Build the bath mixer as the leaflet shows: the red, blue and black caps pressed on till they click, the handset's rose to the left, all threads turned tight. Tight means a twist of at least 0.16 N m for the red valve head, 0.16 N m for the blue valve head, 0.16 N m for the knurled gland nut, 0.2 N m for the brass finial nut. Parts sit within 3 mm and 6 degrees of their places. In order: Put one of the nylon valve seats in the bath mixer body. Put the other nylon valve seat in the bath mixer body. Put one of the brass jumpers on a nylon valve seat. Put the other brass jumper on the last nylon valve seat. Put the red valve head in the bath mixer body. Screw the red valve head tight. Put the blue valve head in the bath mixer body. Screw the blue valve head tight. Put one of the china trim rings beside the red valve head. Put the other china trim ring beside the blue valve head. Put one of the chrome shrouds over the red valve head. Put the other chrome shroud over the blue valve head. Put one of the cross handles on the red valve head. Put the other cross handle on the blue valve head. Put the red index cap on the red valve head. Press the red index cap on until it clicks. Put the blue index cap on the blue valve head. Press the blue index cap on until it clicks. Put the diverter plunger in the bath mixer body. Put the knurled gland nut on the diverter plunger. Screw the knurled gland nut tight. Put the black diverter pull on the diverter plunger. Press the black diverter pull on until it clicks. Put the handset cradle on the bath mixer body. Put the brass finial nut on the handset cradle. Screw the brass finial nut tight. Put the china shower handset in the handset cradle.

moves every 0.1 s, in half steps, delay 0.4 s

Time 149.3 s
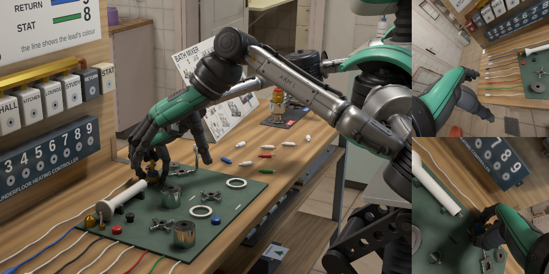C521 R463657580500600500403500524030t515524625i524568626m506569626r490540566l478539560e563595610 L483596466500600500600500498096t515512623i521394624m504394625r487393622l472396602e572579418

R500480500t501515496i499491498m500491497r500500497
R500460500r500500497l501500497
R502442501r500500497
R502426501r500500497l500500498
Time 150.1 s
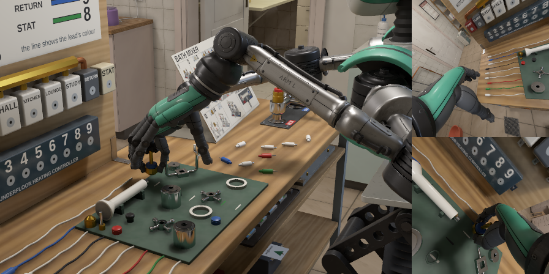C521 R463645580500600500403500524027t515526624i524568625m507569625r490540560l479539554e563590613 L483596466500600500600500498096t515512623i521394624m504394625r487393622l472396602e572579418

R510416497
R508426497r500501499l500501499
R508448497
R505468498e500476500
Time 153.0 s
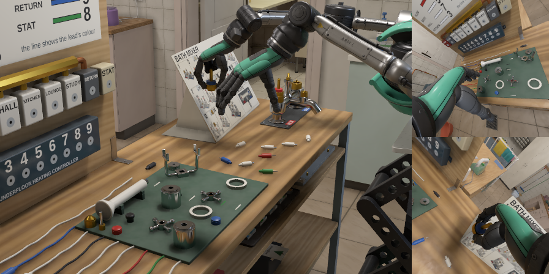C521 R505614652500600500403500524027t515526624i524568625m507569625r489542556l478541551e603574687 L524596539500600500600500498096t515512623i521394624m504394625r487393622l472396602e613579491

B500475501
B500485500
hold
hold
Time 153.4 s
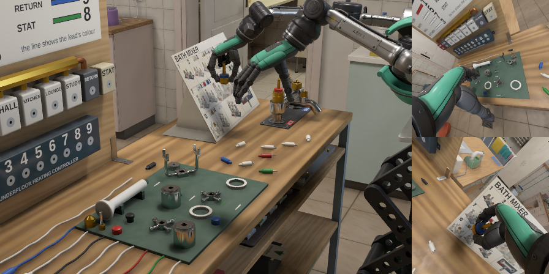C521 R515614669500600500403500524027t515526624i524568625m507569625r489542556l478541551e612574703 L534596556500600500600500498096t515512623i521394624m504394625r487393622l472396602e621579507

hold
hold
hold
hold
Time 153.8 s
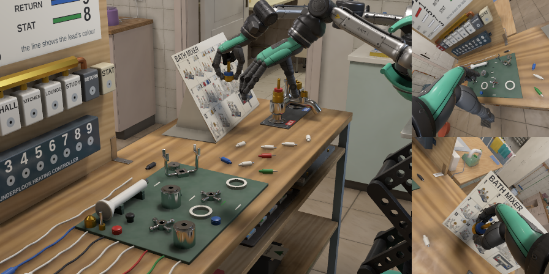C521 R515614670500600500403500524027t515526624i524568625m507569625r489542556l478541551e614574706 L534596557500600500600500498096t515512623i521394624m504394625r487393622l472396602e623579510

hold
hold
hold
hold
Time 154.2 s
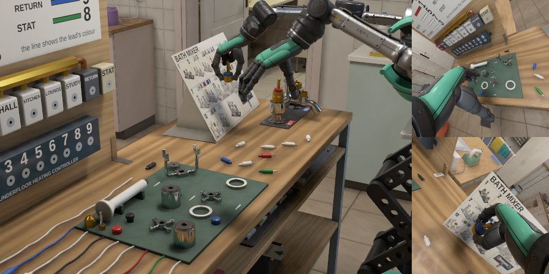C521 R516614671500600500403500524027t515526624i524568625m507569625r489542556l478541551e614574706 L535596558500600500600500498096t515512623i521394624m504394625r487393622l472396602e623579510

R513498512500488500500
R526498526500472500500
R541498544500456500500
R551498555498444499500
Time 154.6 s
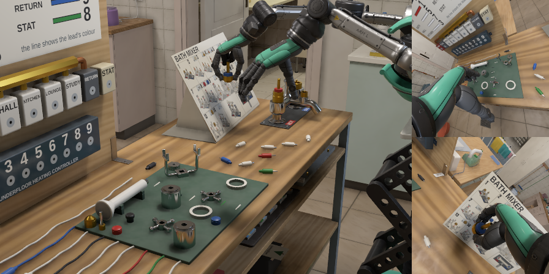C521 R515614670500600500403500524027t515526624i524568625m507569625r489542556l478541551e614574706 L534596557500600500600500498096t515512623i521394624m504394625r487393622l472396602e623579510

R557498562498436499500
R561498563498432499500
R561498563499432497500
R561500563501432498500e545518544
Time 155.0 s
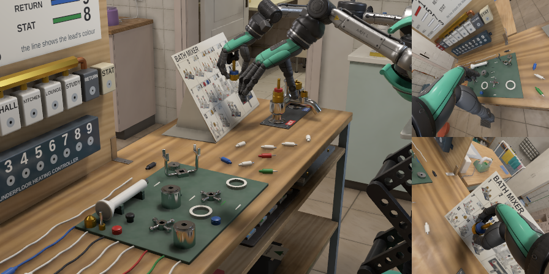C521 R523614678500600500400500494027t515526624i524568625m507569625r489542556l478541551e621577721 L534596557500600500600500498096t515512623i521394624m504394625r487393622l472396602e623579510

R561500563498430499500e538516535
R561498563498430499500
R561498563499430497500
R561498563499432497500
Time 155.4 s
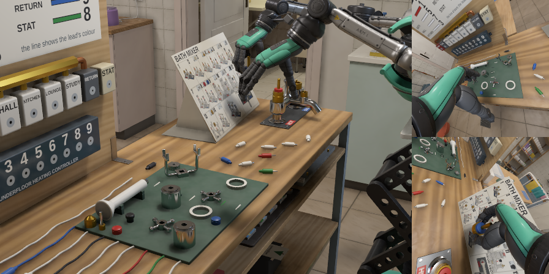C521 R538614693499600501419500441027t515526624i524568625m507569625r489542556l478541551e633583734 L534596557500600500600500498096t515512623i521394624m504394625r487393622l472396602e623579510

R561498563499432497500
R562498561499430497500
R562498561501430498500
R561498563501430498500e493482497
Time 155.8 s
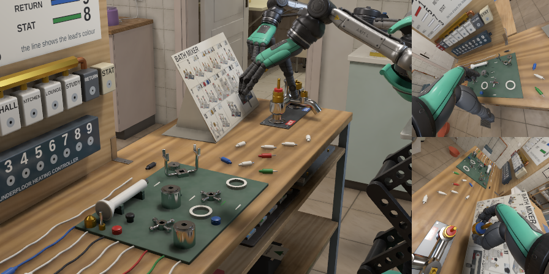C521 R551614707499600500458500409027t515526624i524568625m507569625r489542556l478541551e638586738 L534596557500600500600500498096t515512623i521394624m504394625r487393622l472396602e623579510

R561496563501432498500
R562496561499432497500e496478499
R557498557501436496500e501462503
R552496553501442496500e509434506
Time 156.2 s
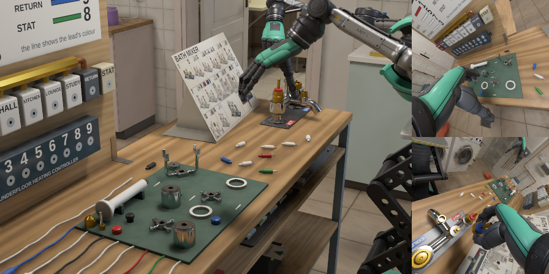C521 R564614720499600500508500400027t515526624i524568625m507569625r489542556l478541551e638585738 L534596558500600500600500498096t515512623i521394624m504394625r487393622l472396602e623579510

R547512549501448496500e511436504
R541536542501456498500e513470505
R529552529501470498500e507500505
R514550514e501510503
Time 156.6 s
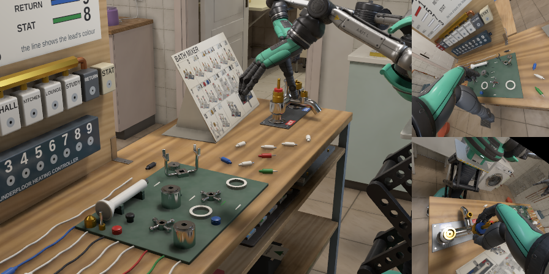C521 R576615732499600500551500414027t515526624i524568625m507569625r489542556l478541551e639577739 L534596558500600500600500498096t515512623i521394624m504394625r487393622l472396602e623579510

R503534503500496500500
R500514500
hold
hold
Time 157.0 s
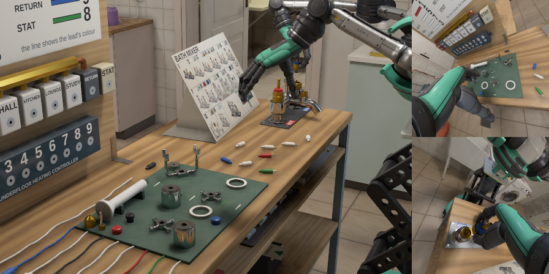C521 R581625737500600500565500424027t515526624i524568625m507569625r489542556l478541551e641574740 L535596558500600500600500498096t515512623i521394624m504394625r487393622l472396602e623579510

hold
hold
R498510499
R499522497501500498500
R501524498
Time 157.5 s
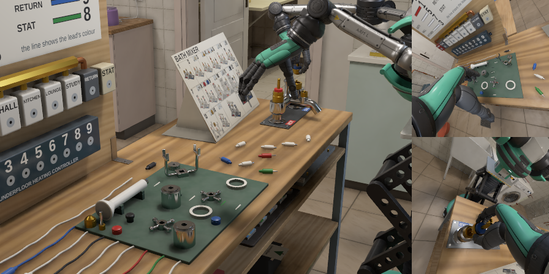C521 R581626737500600500566500425027t515526624i524568625m507569625r489542556l478541551e641575740 L535596557500600500600500498096t515512623i521394624m504394625r487393622l472396602e623579510

R500518500
R500516500
R500514500
R500514500t502514497m499491497r500501500
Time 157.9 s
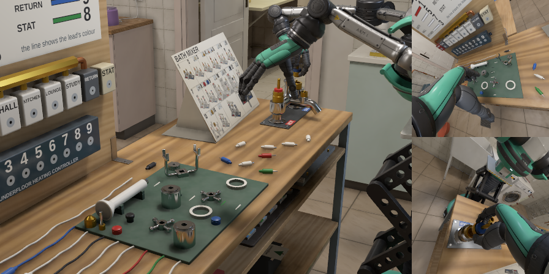C521 R580630737501600500566500425027t515526624i524568625m507569625r489542556l478541551e641576740 L534596557500600500600500498096t515512623i521394624m504394625r487393622l472396602e623579510

R500512500
R502508501
hold
hold
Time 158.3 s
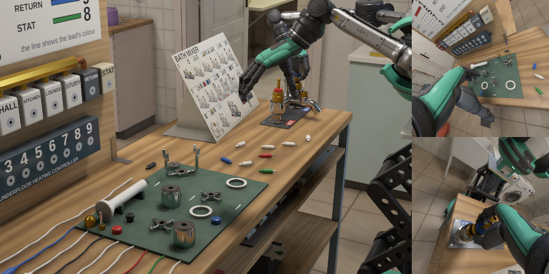C521 R580633737500600500566500425027t515526624i524567625m506568625r489543556l478541551e640578740 L534596557500600500600500498096t515512623i521394624m504394625r487393622l472396602e623579510

R501500498500506500500
R501500496500514500500
R501500496500528500500
R501502496500544500500t500516496i499494499m500494498e529498518
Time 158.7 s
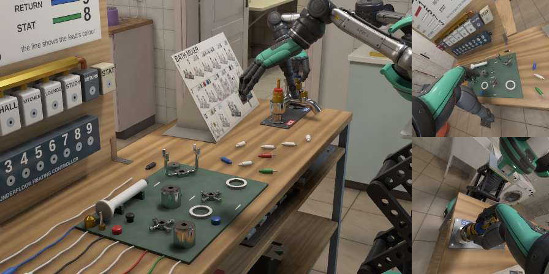C521 R580634737500600500566500425027t516525624i524567625m506567624r490543556l478541551e641579740 L535596557500600500600500498096t515512623i521394624m504394625r487393622l472396602e623579510

R501502496500570500500
R501502498499592502500
R501502498499604502500e594500540
R501502498499606502500
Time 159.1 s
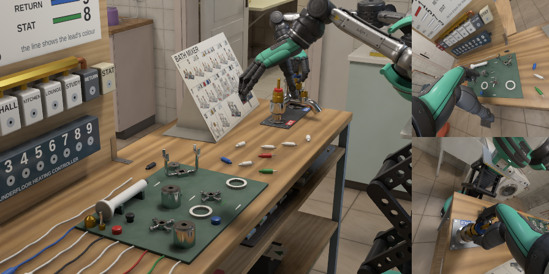C521 R581634737501600501543500410027t515524624i524566625m506566624r490543556l478541551e645579743 L534596558500600500600500498096t515512623i521394624m504394625r487393622l472396602e623579510

R501502498499606502500
R501502498500606500500e598492518
R501502498502606501500
R501502498501602503500t504517496
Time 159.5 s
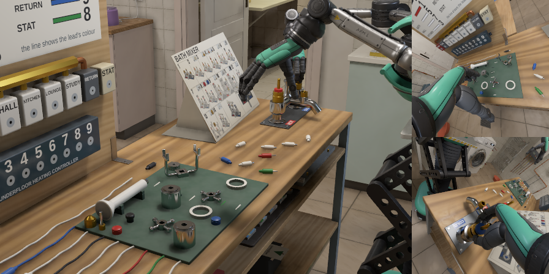C521 R581634737501600501479501402027t514524624i524566625m506567624r490543556l478541551e663578750 L535596558500600500600500498096t515512623i521394624m504394625r487393622l472396602e623579510

R500502500500594504500e558482500
R500500500499586502500
R501500498499584502500
R501502498502584501500
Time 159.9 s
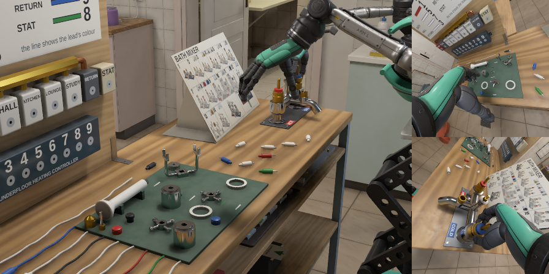C521 R581634737501600501412501452027t513524624i524566625m506567624r490543556l478541551e681577753 L535596557500600500600500498096t515512623i521394624m504394625r487393622l472396602e623579510

R501500498502584501500
R501500498502592501500e470506501
R501500498502602501500
R498500499502606501500t503514496i499492497
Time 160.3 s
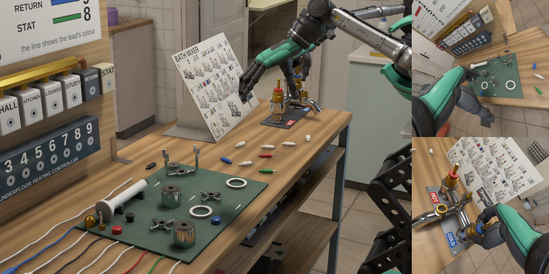C521 R581634737501600500400501505027t514525624i524567625m506568624r490543556l478541551e687574752 L535596557500600500600500498096t515512623i521394624m504394625r487393622l472396602e623579510

R498500499502606501500e409490492
R499500497503606499500
R501498498503606499500e395484473
R500498500503606499500
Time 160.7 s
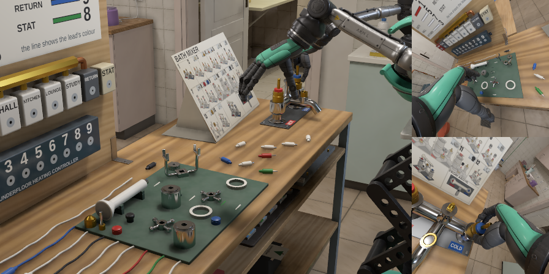C521 R581634737500600499428501569027t515526624i524567625m506568625r490543556l478541551e677574752 L535596558500600500600500498096t515512623i521394624m504394625r487393622l472396602e623579510

R501498498503606499500e410496466
R501498498501606498500e417480460
R501498498501604498500e426454453
R501496498503572499500e452460464
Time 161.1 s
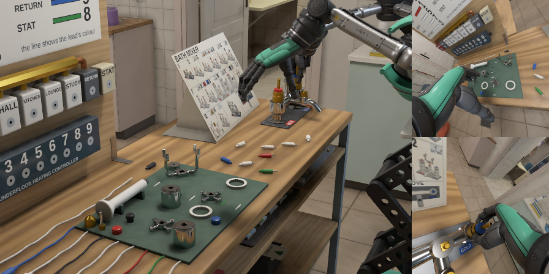C521 R581635737500600500508500600027t515526624i524567625m506568624r490543556l478541551e657572748 L534596558500600500600500498096t515512623i521394624m504394625r487393622l472396602e624578510

R501496498502530501500t500514497
hold
hold
Rt500512497i498493499m500493498e501490498
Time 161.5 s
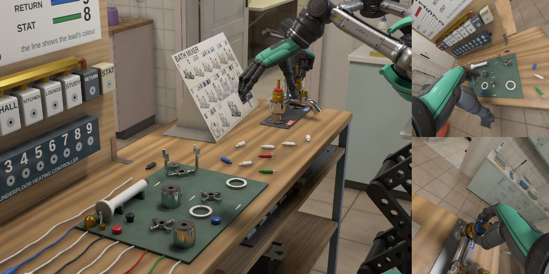C521 R580635737500600500564500577027t516526624i524568625m506568625r490543556l478541551e642566740 L534596558500600500600500498096t515512623i521394624m504394625r487393622l472396602e623579510

R501498498501496498500t500505499i499497500m500497499
R503498499501494498500t500499500i500501500m500501500e503488499
R503498499500484500500t500499500m500501500e508484501
R502498501498448499500t500498500i500501500m500502500
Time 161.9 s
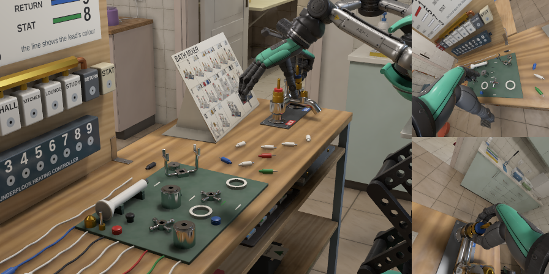C521 R580635737500600500565500576027t516526624i524568625m506568625r490543556l478541551e642565739 L534596558500600500600500498096t515512623i521394624m504394625r487393622l472396602e623579510

R500496500498412499500t500498500i500502500m500502500
R503500499500394500500t500495500i500504500m500504500
R502498501500390500500t499495500i500505500m500504500r500500503l501499504
R500500500500390500500r500497506l500499503e592496533
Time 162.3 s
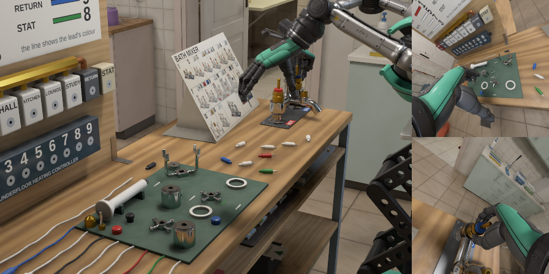C521 R580634737500600500549500587031t516524624i524570625m506570625r490543556l478541551e644562740 L534596557500600500600500498096t515512623i521394624m504394625r487393622l472396602e623579510

R500500500498390499500r500499504l501498506
R502500501498390499500i499500500r500498504
R502500501500392500500r500498503l501499504e596526519
R502500501499398502500r500499503
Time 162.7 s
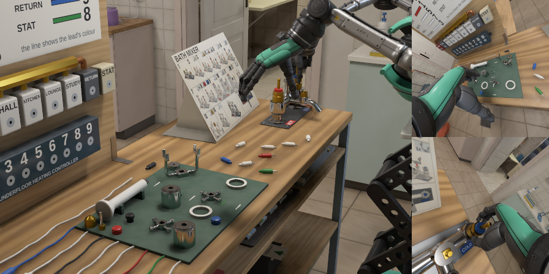C521 R581634737501600500472500596041t515519624i524575625m506575625r490542559l478540554e661561747 L535596557500600500600500498096t515512623i521394624m504394625r487393622l472396602e623579510

R501498503497404501500r500500502
R501502503498412499500e536514501
R499500504497420501500r500500502
R499498504497424501500e505522504
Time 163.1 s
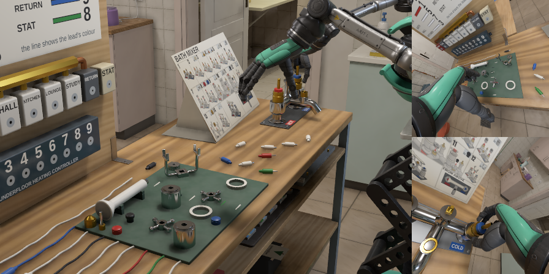C521 R581634736501600501411501546042t515518624i524575625m506575625r490540564l479539559e680565751 L535596557500600500600500498096t515512623i521394624m504394625r487393622l472396602e623579510

R499500502497424501500
R499500502496422499500
R499498502496418499500
R498500499498406499500
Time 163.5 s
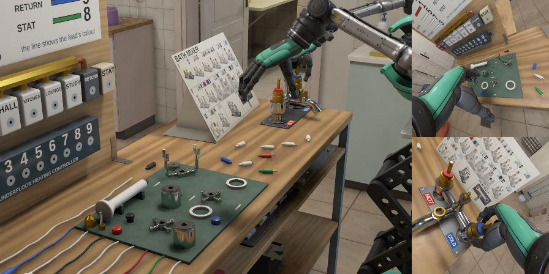C521 R581634736501600501401501486042t515518624i523575625m506575625r490540566l479539559e685569752 L535596557500600500600500498096t515512623i521394624m504394625r487393622l472396602e623579510

R498500499497396501500e421508494
R498500499498390499500
R500498500498388499500
R501500498499390497500e396510469
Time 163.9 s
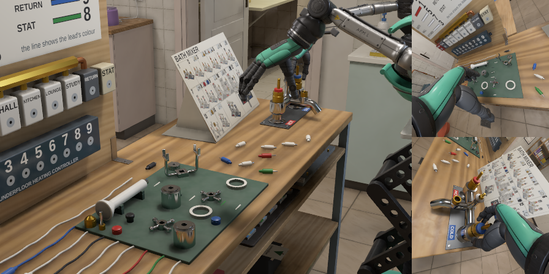C521 R581634737501600501428501431042t515518624i523575625m506575625r490540566l479539559e677573752 L535596557500600500600500498096t515512623i521394624m504394625r487393622l472396602e623579510

R500500500499390497500
R500500500501390498500e402500454
R500498500501398498500
R500496500501436496500
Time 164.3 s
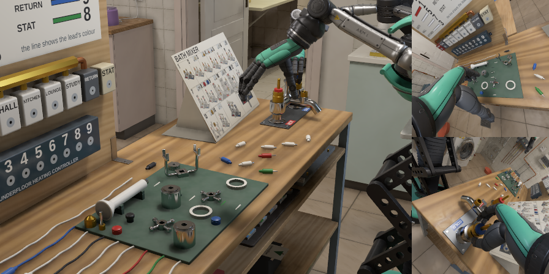C521 R581634736499600500512500401042t515518624i523575625m506575625r490540566l479539559e657575748 L534596558500600500600500498096t515512623i521394624m504394625r487393622l472396602e623579510

R502500501503476497500
hold
hold
hold
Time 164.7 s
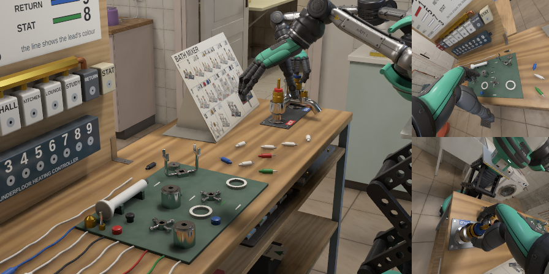C521 R581634736500600499565499424042t515518624i523575625m506575625r490540566l479539559e641575740 L534596557500600500600500498096t515512623i521394624m504394625r487393622l472396602e623579510

hold
Rt500506500i500495500m501495500
Rt500511500i500489500m501490500
Rt500503500i500499500m500499500r500500499
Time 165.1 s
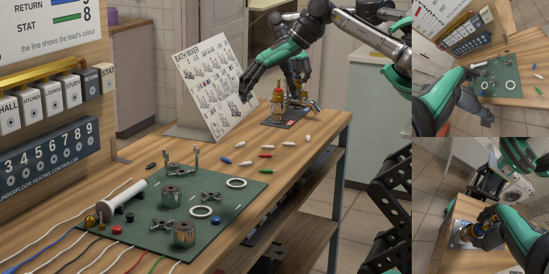C521 R581634737500600500565500424042t515518624i523575625m506575625r490540566l479539559e641575740 L535596558500600500600500498096t515512623i521394624m504394625r487393622l472396602e623579510

R498500499500502500500t500506498i500500499m500500499r500501498l500501499
R498500499500504500500t501511497i499498499m500499499r500500497l501500497
R500498500500512500500t501513497i499496499m500496499r500500497l501500497
R503498499500548500500t501513497i500494499m500495499r500500497l501500497e535496520
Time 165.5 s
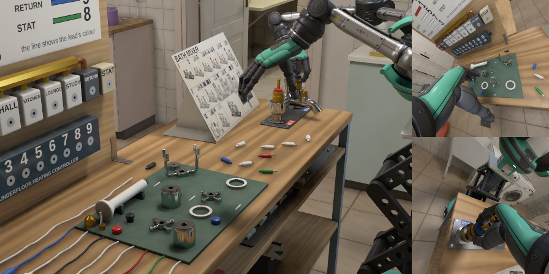C521 R581634737500600500565500424032t515522625i524570625m506570625r490540566l479539559e641575740 L534596558500600500600500498096t515512623i521394624m504394625r487393622l472396602e623579510

R503500499502588501500r500500497
R503498499502608501500t502513497i500494499r500500497l500500498
R504498500499610502500t504513497r500500497l500500498e600494542
R504498500499610504500l500501498
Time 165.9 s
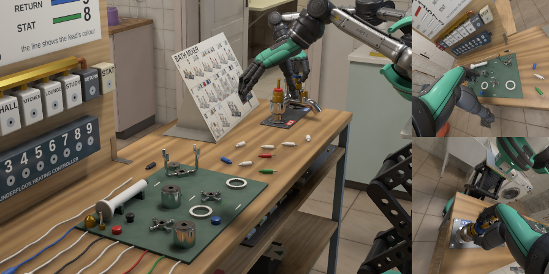C521 R580634737500600500552500415028t514525624i523569625m506568624r490540562l479539556e643575742 L534596557500600500600500498096t515512623i521394624m504394625r487393622l472396602e623579510

R503498497499612502500t506513497r500501497l500501498
R503498497499612502500e603486517
R503498497501610503500l500501499
R504498495501598503500t506513497r500501499l500501499
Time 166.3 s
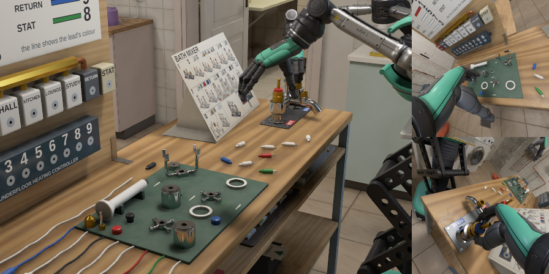C521 R580635737501600501475501403027t512526623i524568625m507567624r490540559l479540553e663574750 L534596558500600500600500498096t515512623i521394624m504394625r487393622l472396602e623579510

R504498495501586503500
R502498494501580503500
R500498494499578502500t507512498i498494499m499496499r499502499
R500498494499578502500e506506500 Le500498500
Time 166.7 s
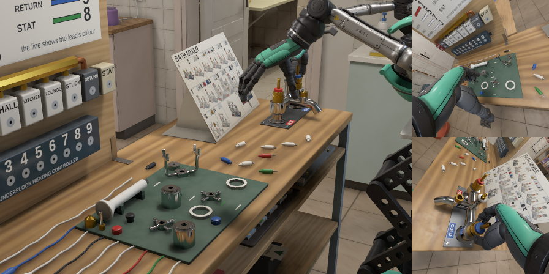C521 R580634737501600501414502449027t513526623i524568625m507567624r490541557l478541552e681572752 L534596558500600500600500498096t515512623i521394624m504394625r487393622l472396602e623579510

R500498494502582501500e493514501 Le500500500
R498498495502590501500
R496498494501596503500
R496498494504604501500
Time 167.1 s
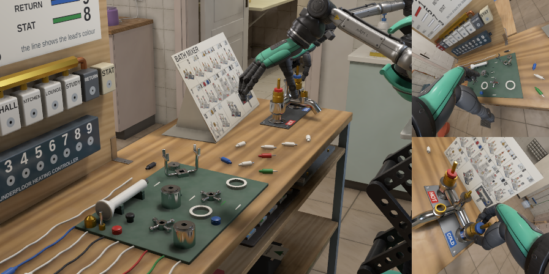C521 R581635737501600500401501513027t514526624i523569625m505568624r490543556l478541551e686571752 L535596558500600500600500498096t515512623i521394624m504394625r487393622l472396602e623579510

R496496494504608501500e402480487
R495496496502610501500 Le500498500
R494496498502610501500e395490473
R494498498502612501500
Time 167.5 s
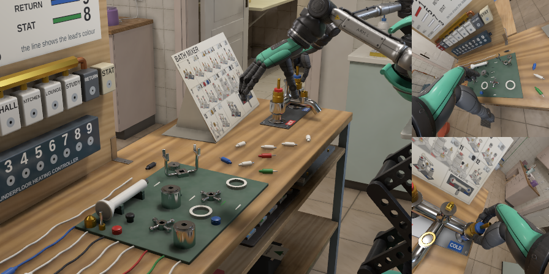C521 R581635737501600499435501576027t515526624i523569625m505568624r490543556l478541551e676571752 L535596558500600500600500498096t515512623i521394624m504394625r487393622l472396602e623579510

R494498498503612499500e405500462
R496498499503610499500e411480454
R496498499503600499500e427462451
R497496501503560499500
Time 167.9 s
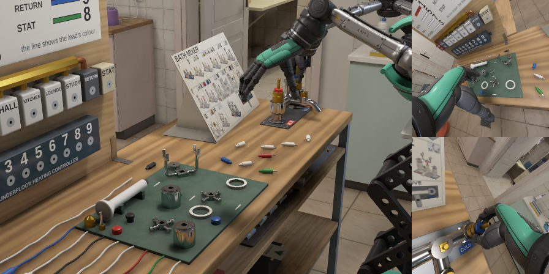C521 R581635737500600499501501600027t515526624i523569625m505568624r490543556l478541551e656569747 L535596557500600500600500498096t515512623i521394624m504394625r487393622l472396602e623579510

R497496501502522501500t503511497i499492498
hold
hold
Rt502508498i500494498m500497499
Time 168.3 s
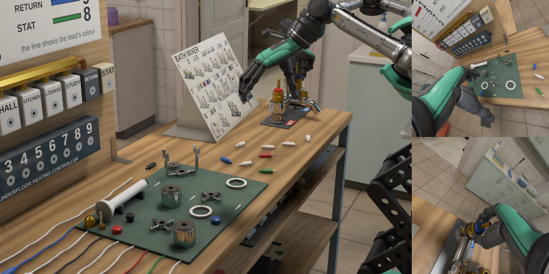C521 R581635736501600500563500578027t516527624i523570626m505568625r490543556l478541551e642565739 L534596557500600500600500498096t515512623i521394624m504394625r487393622l472396602e623579510

R497498501500498500500t501502500i500498500m500499500
R497498501500494500500t500499500i500501500m500501500
R499498502500484500500t500499500i500501500m500502500
R499500502500450500500t500498500i500502500m500502500e525482514
R499500502500412500500t500498500i500502500m500502500
